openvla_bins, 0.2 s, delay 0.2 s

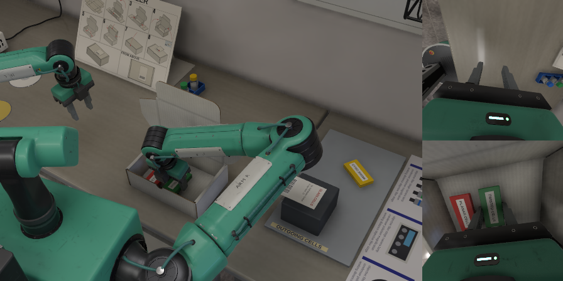R -100 120 1505, 17 54 82, 84 35 -41, 43. L -380 -89 1548, 8 64 77, 64 -62 45, 44. Base. Camera 1177, -5 -69 -72

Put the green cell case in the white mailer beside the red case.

128 128 128 128 127 129 130 128 128 128 128 128 128 103 128 128 128
